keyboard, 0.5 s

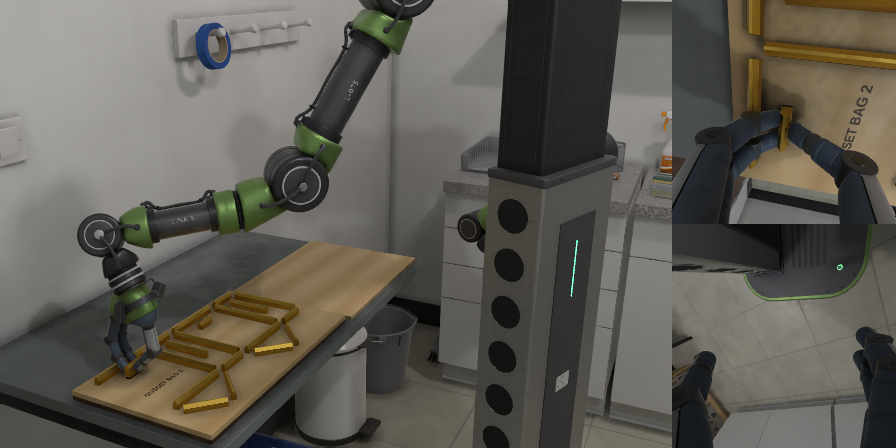R 431 770 1596, 19 96 -20, -65 28 70, 126, tips 0 -75 146, 12 74 147, -12 74 147. L -360 641 1144, -12 99 6, 89 13 -44, 3, tips 0 11 143, 12 -10 146, -12 -10 146. Base. Camera 1484, 0 32 95, 100 1 0

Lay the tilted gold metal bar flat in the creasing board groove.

L> f3 x3 thumb 0 6 5 index 0 -5 4 middle 0 -5 3
